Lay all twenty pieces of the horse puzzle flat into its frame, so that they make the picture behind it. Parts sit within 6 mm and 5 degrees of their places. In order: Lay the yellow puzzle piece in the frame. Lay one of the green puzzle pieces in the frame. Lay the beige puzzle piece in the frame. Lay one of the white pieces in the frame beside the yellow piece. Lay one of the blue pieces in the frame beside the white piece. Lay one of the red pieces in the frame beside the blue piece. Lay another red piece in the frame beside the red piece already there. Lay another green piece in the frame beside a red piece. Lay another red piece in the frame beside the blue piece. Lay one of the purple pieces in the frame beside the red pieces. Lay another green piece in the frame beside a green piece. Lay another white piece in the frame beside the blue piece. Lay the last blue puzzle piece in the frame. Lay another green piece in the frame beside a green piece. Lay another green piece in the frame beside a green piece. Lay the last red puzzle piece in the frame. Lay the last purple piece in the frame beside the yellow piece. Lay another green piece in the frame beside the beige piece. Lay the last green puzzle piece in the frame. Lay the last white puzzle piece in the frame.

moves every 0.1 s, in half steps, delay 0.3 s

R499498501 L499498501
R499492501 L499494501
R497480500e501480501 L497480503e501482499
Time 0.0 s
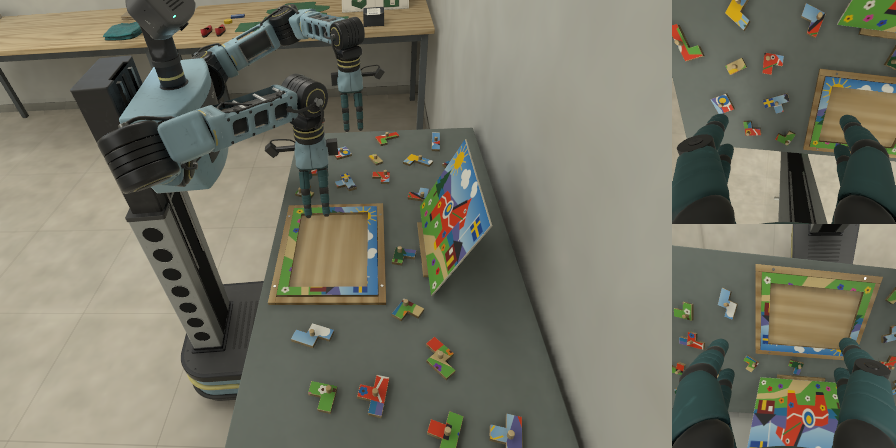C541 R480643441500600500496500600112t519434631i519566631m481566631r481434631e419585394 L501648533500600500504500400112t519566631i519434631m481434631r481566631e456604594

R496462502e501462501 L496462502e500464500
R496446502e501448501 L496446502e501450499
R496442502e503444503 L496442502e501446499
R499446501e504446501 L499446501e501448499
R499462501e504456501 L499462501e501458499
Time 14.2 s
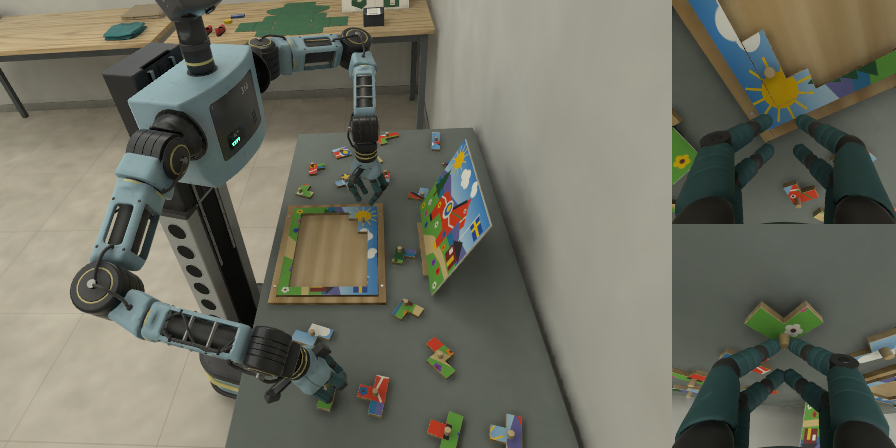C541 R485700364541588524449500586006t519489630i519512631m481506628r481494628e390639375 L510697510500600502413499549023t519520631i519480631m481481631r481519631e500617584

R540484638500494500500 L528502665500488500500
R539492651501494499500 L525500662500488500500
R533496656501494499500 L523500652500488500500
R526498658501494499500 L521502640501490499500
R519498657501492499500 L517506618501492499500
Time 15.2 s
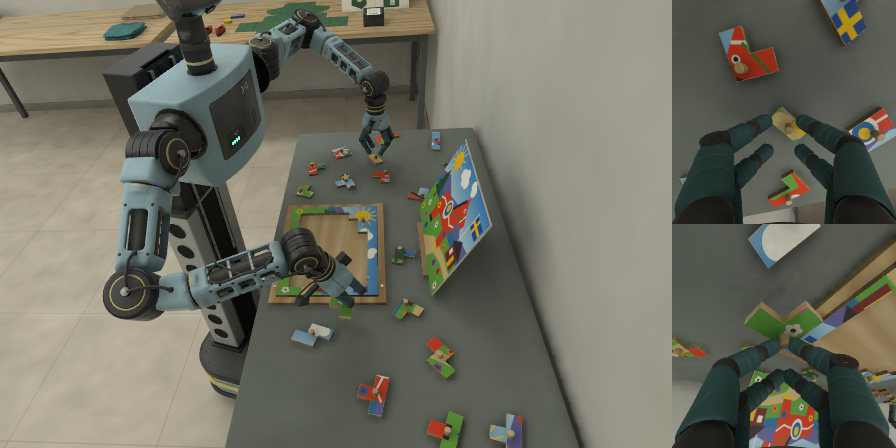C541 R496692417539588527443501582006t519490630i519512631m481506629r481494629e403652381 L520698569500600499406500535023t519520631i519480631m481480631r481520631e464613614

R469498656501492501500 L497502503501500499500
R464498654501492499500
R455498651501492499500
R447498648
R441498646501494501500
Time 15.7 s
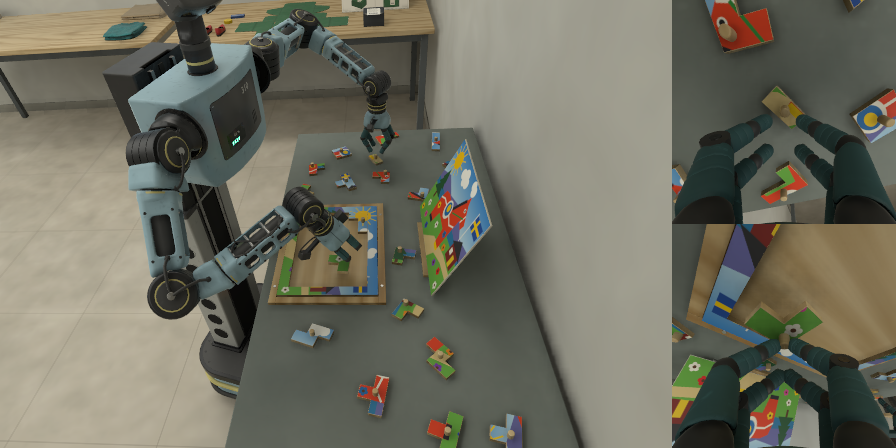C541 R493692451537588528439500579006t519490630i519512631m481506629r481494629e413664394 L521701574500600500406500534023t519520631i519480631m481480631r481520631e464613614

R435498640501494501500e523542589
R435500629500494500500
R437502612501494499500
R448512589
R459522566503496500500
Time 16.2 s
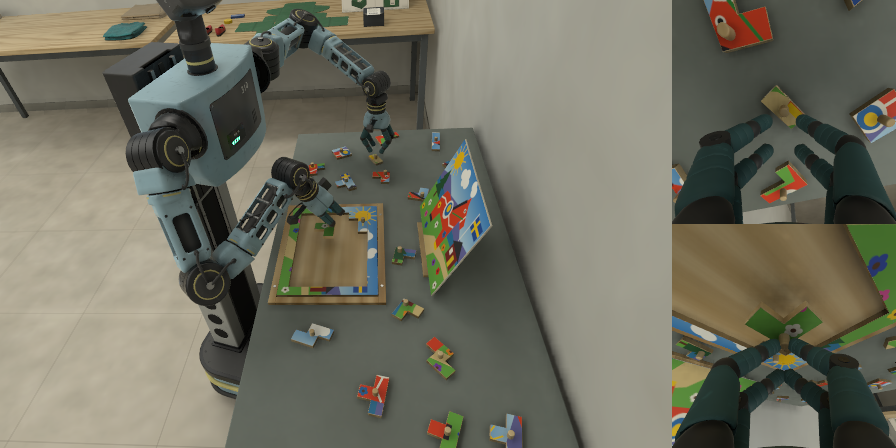C541 R483692479537588530436500577006t519490630i519512631m481506629r481494629e418672408 L521701574500600500406500534023t519520631i519480631m481480631r481520631e464613614

R473530540
R485530519
R493522504
L499498499
hold
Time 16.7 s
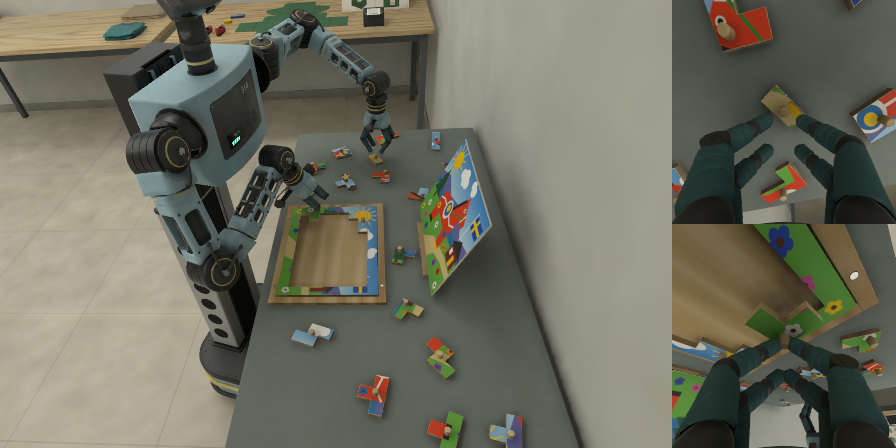C541 R473695498536588531434500575006t519490630i519512631m481506629r481494629e418676419 L521701574500600500406500534023t519520631i519480631m481480631r481520631e464614614

hold
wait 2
L497498497
R498500496 L497498494
hold
hold
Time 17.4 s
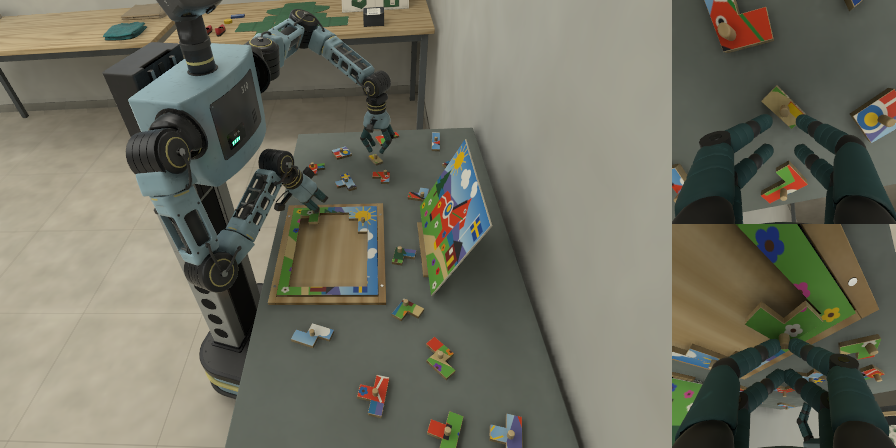C541 R472698499536588532434500575006t519490630i519512631m481506629r481494629e417676419 L521701574500600500406500534023t519520631i519480631m481480631r481520631e464614614

R497500497
hold
Rt500510497i500481491
hold
R499500499500500503500 L496500499
R501502499502498504500 L494506497
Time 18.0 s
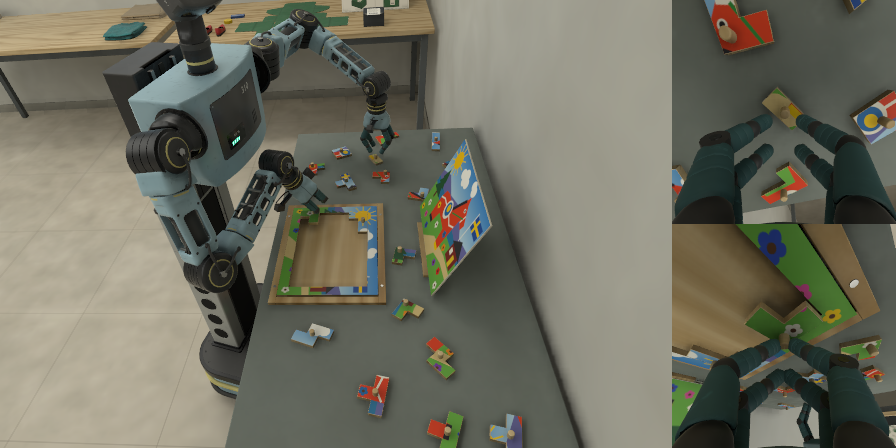C541 R472698498536588532434500575006t519489630i519512631m481506629r481494629e417676418 L521701573500600500406500534023t519520631i519480631m481480631r481520631e464614614

R501504499502498507500 L494514497500498500500
R501504499 L497520497
R499506499 L497520497
R499508499t500511495i500483492 L499516499
R497510500 L497510500
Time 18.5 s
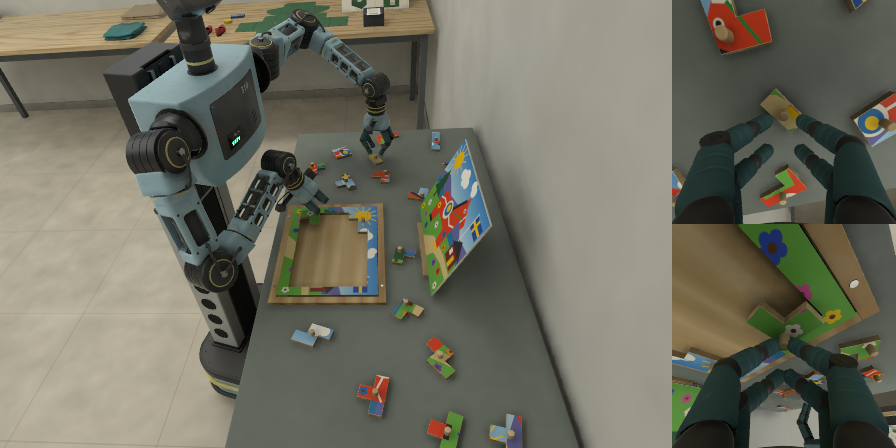C541 R473699498533589533433498574006t519489631i519511631m481506629r481494629e417676418 L520702573500600500406500534023t519520631i519480631m481480631r481520631e464614614

R496512502
R496512502
R496510502
R497508500 L499498499
hold
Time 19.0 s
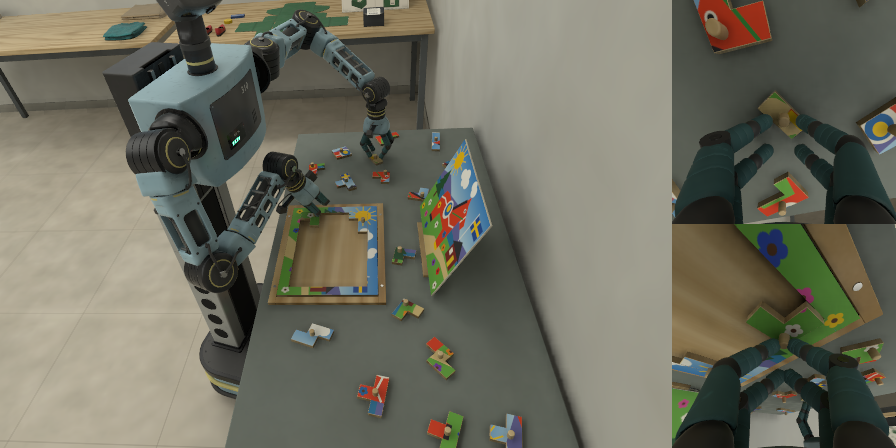C541 R473701498532589533433497574006t519489631i519511631m481506629r481494629e417676418 L520705573500600500406500533023t519520631i519480631m481480631r481520631e466614613

hold
hold
R499502499t500505498i500491496m500494497r500506497 Lt500494499i500505500m500504500r500496500
R499500499t500499500i500499500m500501500r500501500
Rt500498500i500502500m500502500r500498500 Lt500494500i500505500m500504500r500496500
R497496500t500496500i500504500m500504500r500496500 Lt500496500i500505500m500504500r500496500
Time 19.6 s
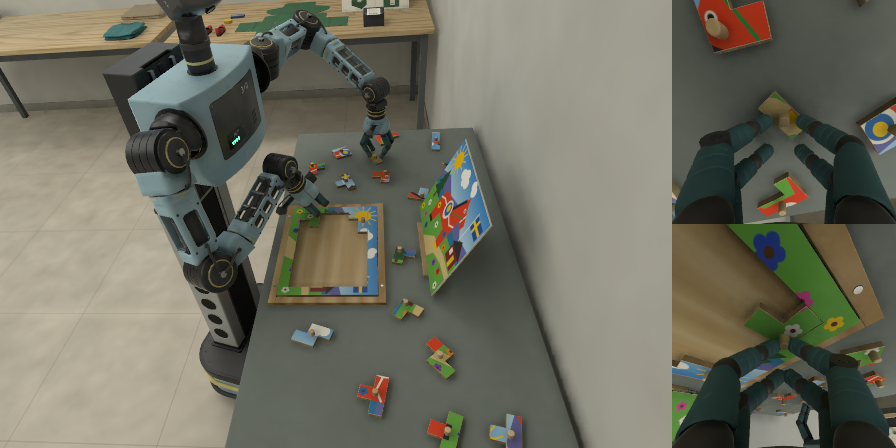C541 R472702498532589533433497574006t518489631i519512631m481506629r481494629e417676418 L520705573500600500406500533023t519520631i519480631m481481631r481520631e466614613

R499482499t500492500i500508500m500508501r500491501 Lt500496500i500505500m500504500r500496500
R498468493m500510501r500490501 Li500505500m500504500r500496500
R499462463496492502500i500504500m500509502r500491502 Lt500501500i500499500m500504500r500496500
R500468428492484506500t500499500r500494501e505484455 L497496500t500497499i500505498m500503499r500497499
R500480387487476510500e496472424 L497484500t500492497i500512495m500509496r500491496
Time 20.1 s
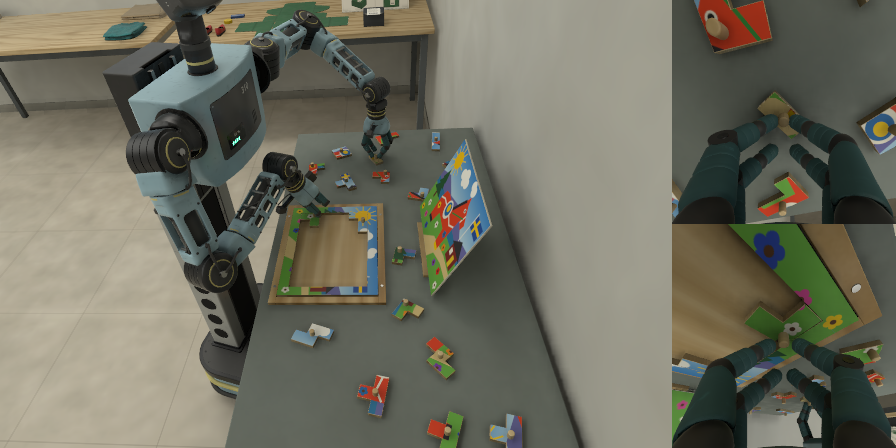C541 R472699498532589533433497574021t518481631i519519631m481514630r481487630e417676418 L520705573500600500406500533009t519512631i519487632m481487631r481513631e466614613

R501492360485472513500 L497468494500498500500t500488495i500518492m500514493r500486493
R500498344482468513500m500501500 L492448479499488499500t500488495i500518492
R499500339480466512500m500501500r500499500 L484438457500474500500t500488495i500519492m500510495r500489495
R499500336479466513500 L469448420500452500500
R501500334478466512500e470428410 L457466386500430500500
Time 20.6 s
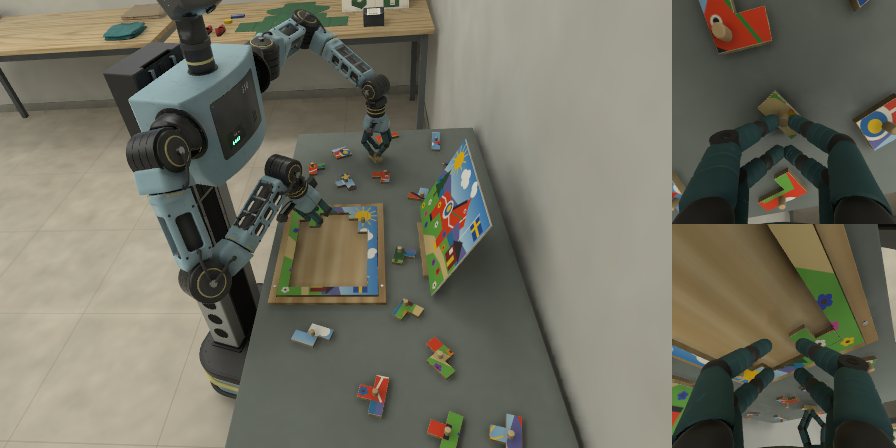C541 R473696476521593529422498563024t518480631i519520631m481519631r481481631e416670403 L520701572500600500405500531006t519511631i519488631m481494628r481506628e464613614

R501500334479466510500e467426421 L446482363500416500500
R499500336479466510500 L437492351500408500500
R498502335478466509500 L430498347499404501500e598508447
R498502337476466508500 L427500345497404500500e610508426
R497502347477468506500 L425498347497404500500e614510407
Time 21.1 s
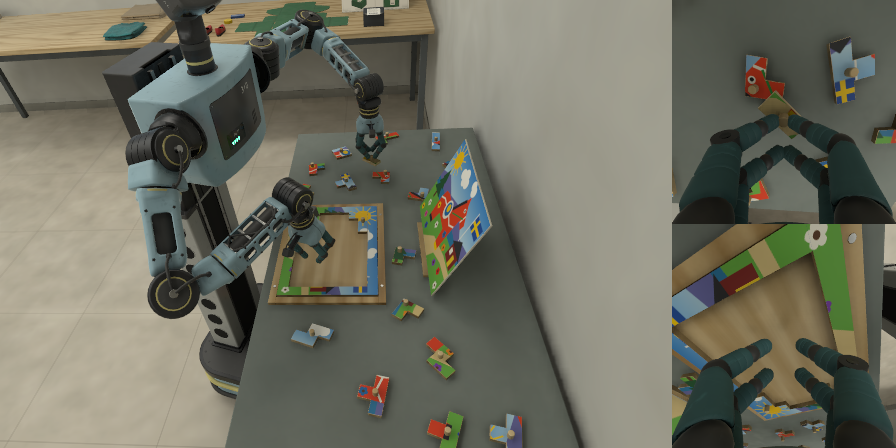C541 R473696442508598519409499542024t518480631i519520631m481520631r481480631e410654383 L512694549500600501401500484006t519511631i519488631m481494628r481506628e472614610

R496502360479472505500 L420500346499404501500e615520386
R496506383482476502500 L416500348499404501500e608528368
R497512402484480502500 L415500346497404500500e594540352
R497518431489486500500 L412500346497402500500e577546339
R498520456 L410500348497402500500e557550328
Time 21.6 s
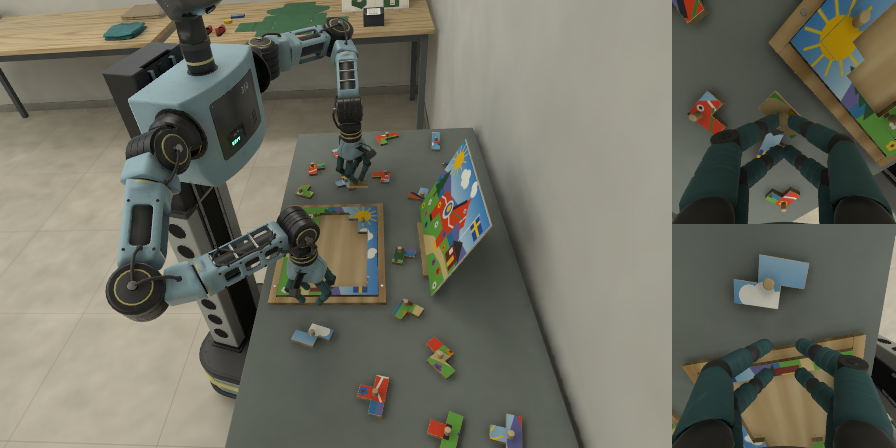C541 R472697410501600505402500520024t518480631i519520631m481520631r481480631e403640374 L496694517500600501435501424006t519511631i519488631m481494628r481506628e496618590

R498514479496496499500 L408498351497404500500
R497506492497498500500 L405498354497404500500
L404500358497404500500
L405500362497406500500
L411502373497412500500
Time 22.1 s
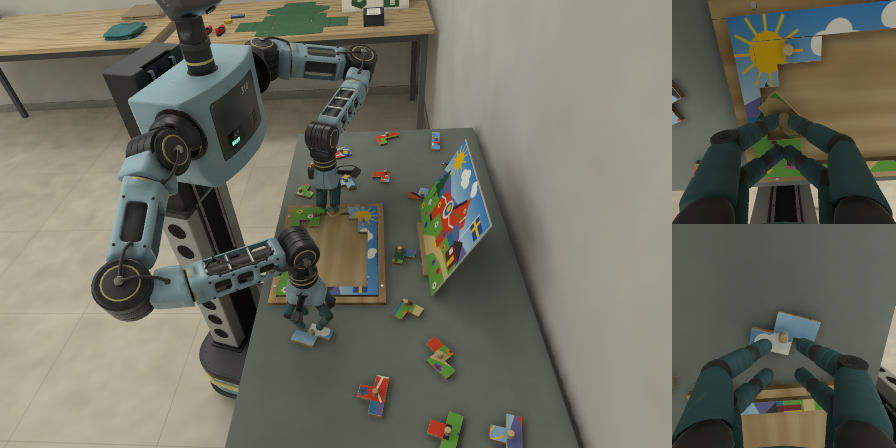C541 R472700400500600500401500514024t518480631i519520631m481520631r481480631e401637373 L478694485501600501499501400006t519511631i519488631m481494628r481506628e508628554

L418504389497422500500
L433516414497436500500
L449526437497452500500
L468532464497470500500
L485532483
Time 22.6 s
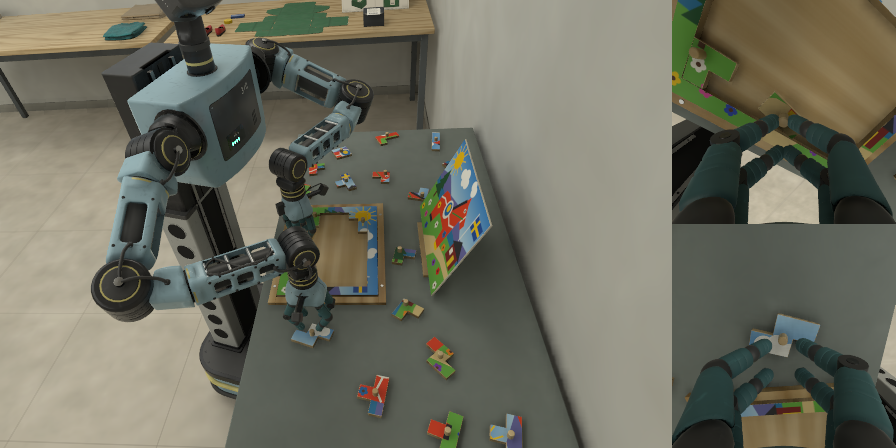C541 R472700400500600500401500514024t518480631i519520631m481520631r481480631e401637373 L462694461501600501553501415006t519511631i519488631m481494628r481506628e502636528

L496522496
hold
L500504503
hold
hold
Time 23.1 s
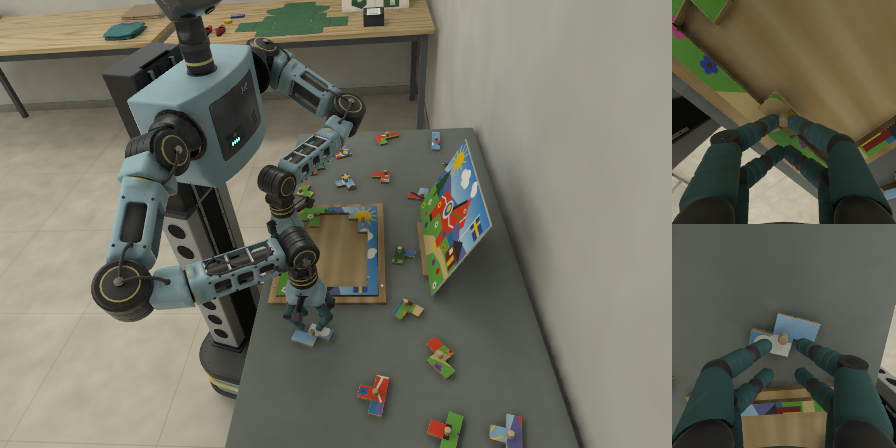C541 R472700400500600500401500514024t518480631i519520631m481520631r481480631e401638373 L457700455501600500567500425006t519511631i519488631m481494628r481506628e496641520

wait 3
R500498506 L499500504
hold
hold
Li500519490m500510495
hold
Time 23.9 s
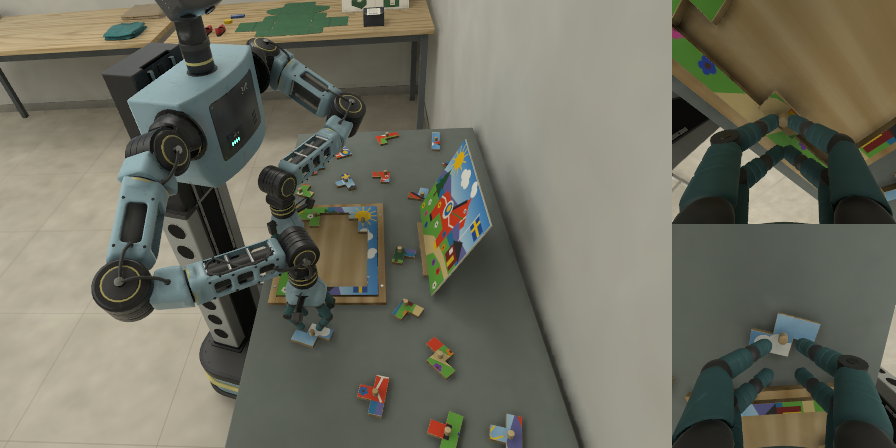C541 R472700400500600500401500514024t518480631i519520631m481520631r481480631e401638373 L457701455501600500567499425006t519511631i519488631m481494628r481506628e496641520

hold
R500506503 L500502503499500501500
R500512503 L501504501500498503500
R499520504 L501504501
R497522503 L501506501
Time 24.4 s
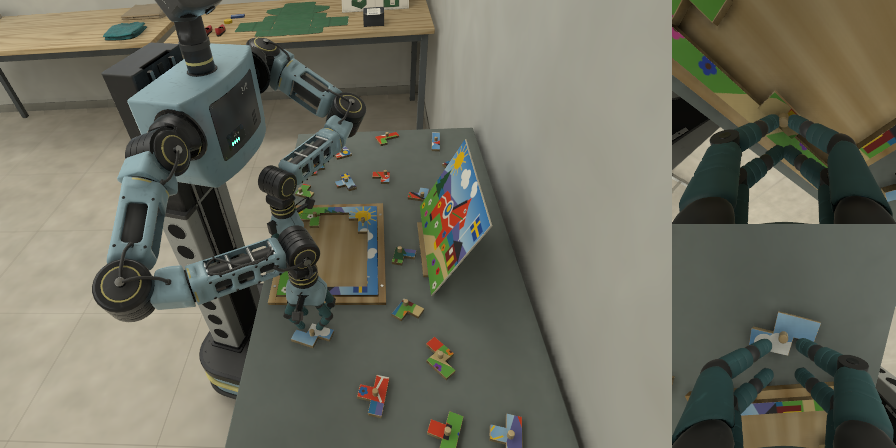C541 R472701400500600500401500514024t518480631i519520631m481520631r481480631e401638373 L457701455501600500567500425006t519511631i519489631m481494628r481506628e496641520

R497518503 L500508503
R499512501 L499510501
L497510503
L497510503
L497510503
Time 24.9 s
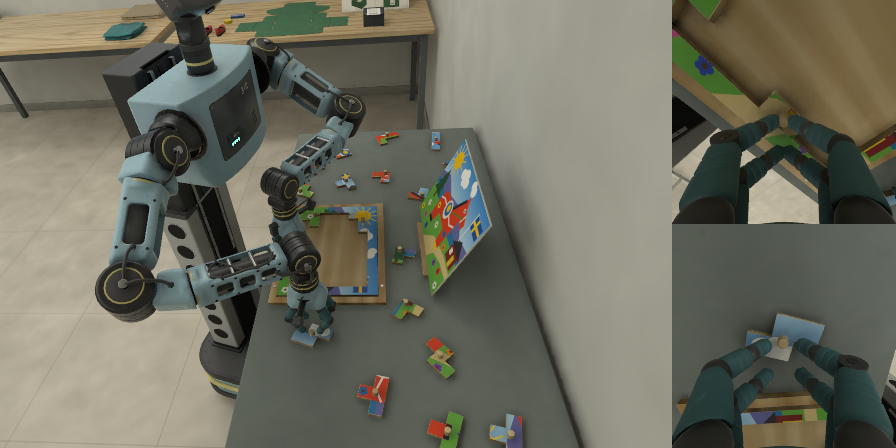C541 R472704400500600500401500514024t518480631i519520631m481520631r481480631e401639374 L457702455499600500567501426006t519511631i519489631m481494628r481506628e496641521

L497508503
L499506501
hold
R499500501 L499504501
hold
hold
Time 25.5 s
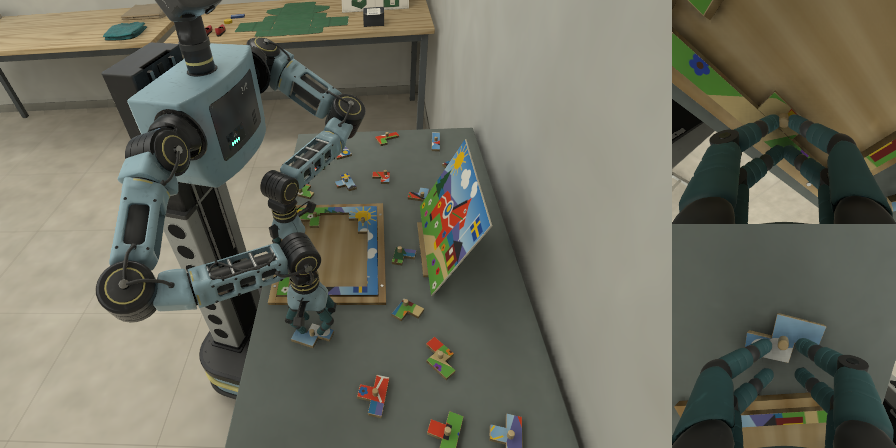C541 R472705400500600500401500514024t518480631i519520631m481520631r481480631e401640374 L457704455500600500567500426006t519511631i519489631m481494628r481506628e496642520

hold
Rt500504500i500495500m500495500r500504500 Lt500494498i500510496m500505498r500495498
L499502501t500501500i500501500m500499500r500499500
Rt500504500i500495500m500495500r500504500 L499500501t500502500i500498500m500498500r500502500
Rt500504500i500495500m500495500r500504500 L499496501t500504500i500496500m500496500r500504500
Rt500504500i500495500m500495500r500504500 L500484503t500508500i500492500m500492501r500509501
Rt500504500i500495500m500495500r500504500 L503470508500504500500m500491502r500510502
Rt500504500i500499500r500504500 L518462531500526500500i500496500m500492502r500509502
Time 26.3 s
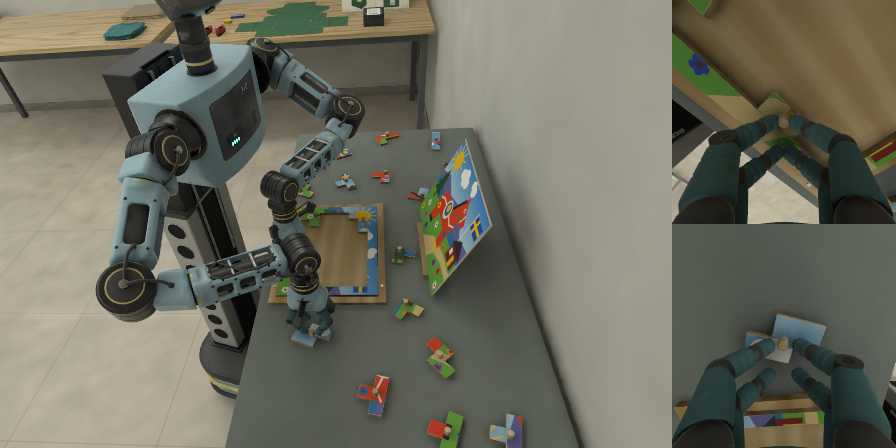C541 R472705400500600500401500514016t518484631i519516631m481516631r481484631e401640374 L457704455500600500567501426009t519512631i519487631m481492629r481507629e496642520

R499494501t500502499i500496498m500497499r500502499 L538464559500552500500m500494501r500506501
R500484503t500506497i500489495m500492496r500508497 L566474591500580500500m500496501
R500468506t500509496i500482492m500486493r500513494 L587486614500600500500
R506452520500506500500t500511495i500482491m500486493r500514493 L603494627500612500500r500501500
R515440539500516500500i500482491 L615498629500618500500
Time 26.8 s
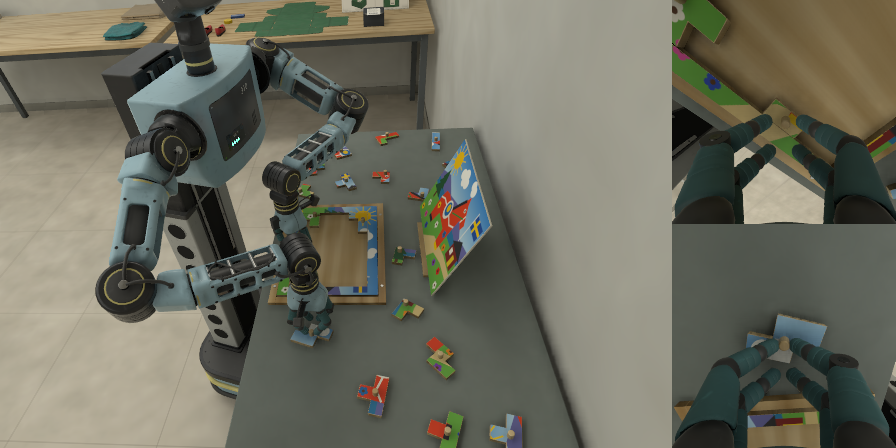C541 R472705400500600500401500514009t518488631i519513631m481509631r481489630e401639374 L461698460500600500553500415024t519520631i519480631m481482630r481518631e502637528

R530448576500534500500i500482492 L624498625501622499500
R545464604500548500500r500511495 L631500620501622499500
R555482628500558500500 L641500613501622499500
R560492637500564500500e612574571 L645500606501622499500
R558496642500566500500e619544567 L653498597501622499500
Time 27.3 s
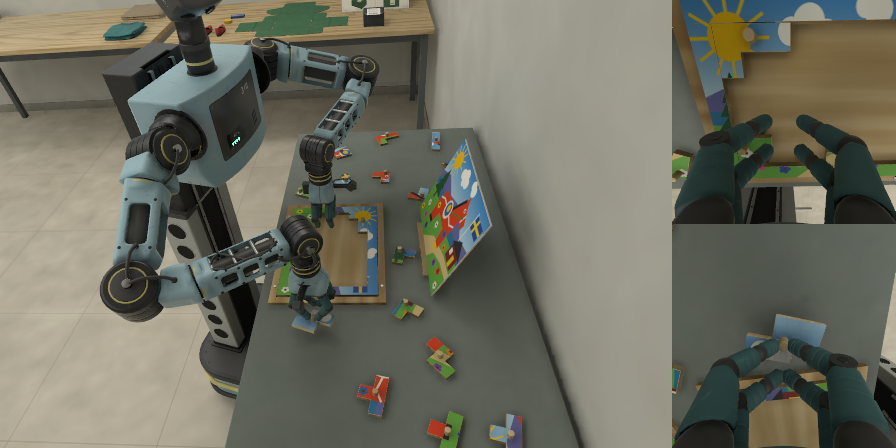C541 R475696406500600500402500522006t518488630i519511631m481505628r481493628e405641375 L481697483500600500482500402024t519520631i519480631m481480631r481519631e508627553

R558498642500566500500e622516561 L656498589501622499500
R557498637501566499500e620498563 L660498579499620499500
R557498637501566499500e612496574 L660498567499618499500
R555498633501566499500e605492581 L650498555500610497500
R552500630501564499500e593496594 L634500542500598497500
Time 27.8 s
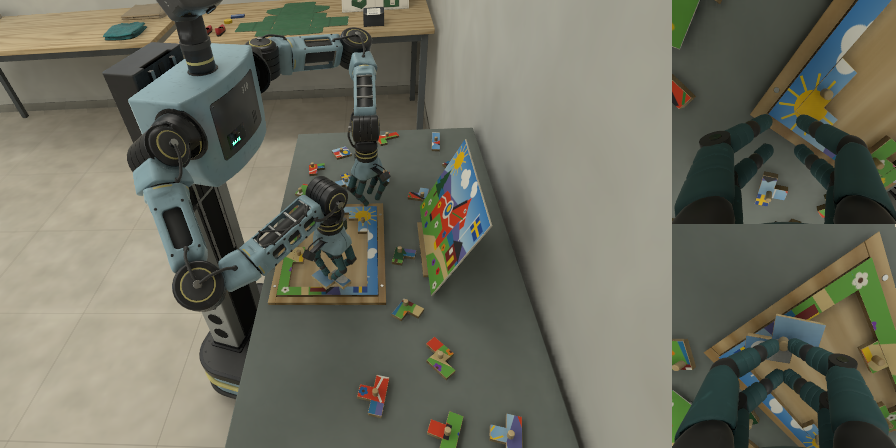C541 R488694437500600499425500566006t518488630i519511631m481505628r481493629e433653390 L516697506500600500409500459024t519520631i519480631m481480631r481519631e503617578

R548502621501560499500 L612504530500582497500
R542506607501554499500 L591510521500568497500
R532518586501542499500 L564516511500550497500
R521528562503532497500 L540518505501534499500
R511532535 L518514501
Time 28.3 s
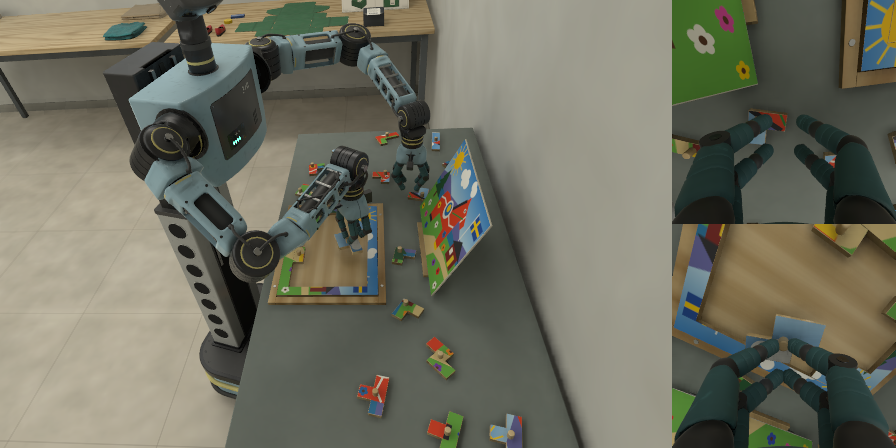C541 R499694462499600499459501591006t518488630i519511631m481505628r481493629e450652405 L543698516499600499403499525024t519520631i519480631m481480631r481519631e504616577

R505532513
R500522503
hold
hold
hold
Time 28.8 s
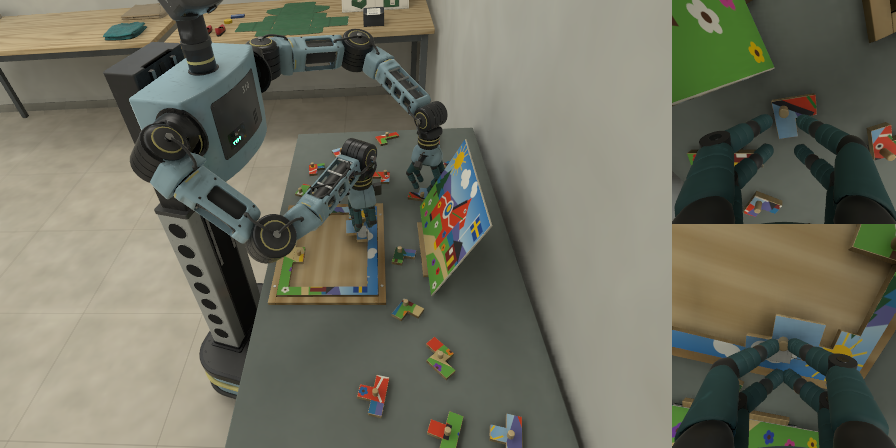C541 R504699475500600500479500598006t518488630i519511631m481505628r481493629e454654417 L553701518499600500412499547024t519520631i519480631m481480631r481519631e506618573

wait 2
R497500497500502500500
R497500494 L497496497
L497496494
R496498496
L497498497
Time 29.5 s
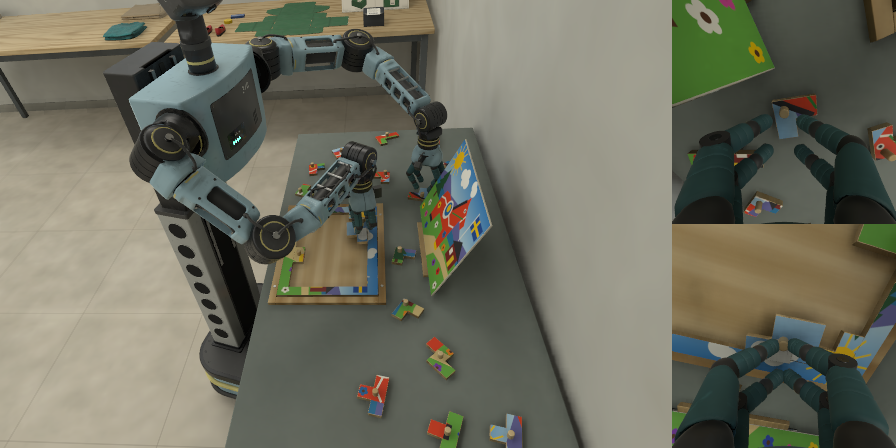C541 R504701475500600500479500598006t518488630i519511631m481505628r481493629e454655417 L553701518499600500412500547024t519520631i519480631m481480631r481519631e506618573

hold
hold
R499500499501504501500 L497504500
R501500499501510501500 L496510499500502497500
L496518499
R500502497 L496520499
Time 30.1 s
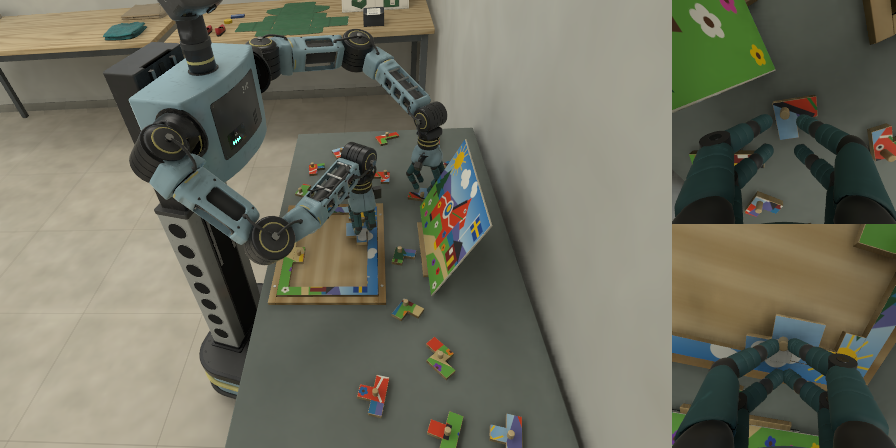C541 R504701474500600500480500598006t518488630i519511631m481505628r481493629e453655417 L553701518500600500412500547024t519520631i519480631m481480631r481519631e506618572

R497504497 L497518500500500500500
R497506497 L499512499
R499508499 L497506497
R499510499
R497510500
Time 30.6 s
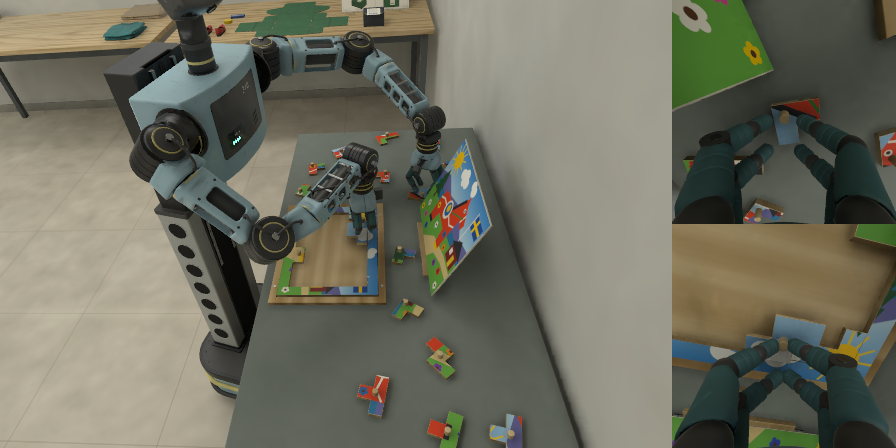C541 R504701474500600501484499599006t518488630i519511631m481505628r481493629e453655417 L552704518500600500412500548024t519520631i519480631m481480631r481519631e506620572

R497510500 L497498500
R500510500
R500508500
hold
hold
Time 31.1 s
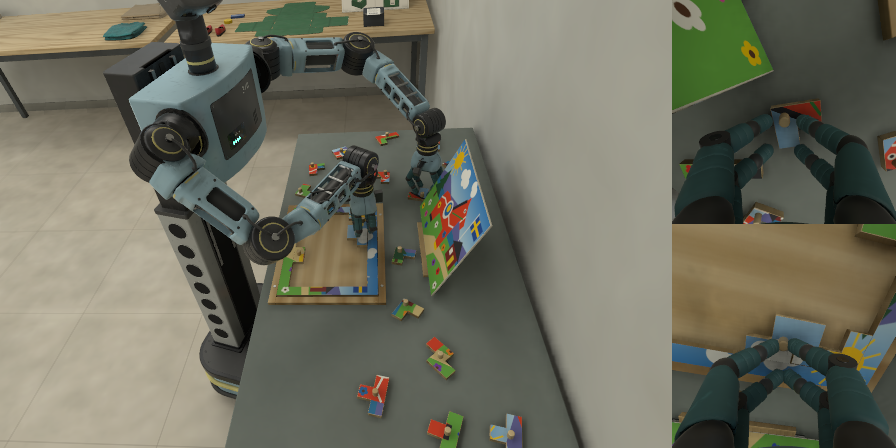C541 R504703474499600500484499599006t518488630i519511631m481505628r481493629e453656418 L552705518500600500412500548024t519520631i519480631m481480631r481519631e506620572

Rt500508497i500486494m500492496r500508496 Lt500495500i500505500m500505500r500496500
R499500499t500503499i500495498m500497499r500503499
Rt500499500i500501500m500501500r500499500 Lm500505500r500496500
R499496499t500497500i500503500m500503500r500497500 Lt500495500i500505500m500505500r500496500
R499484499t500495500i500505500m500505500r500495500 Li500505500m500505500r500496500
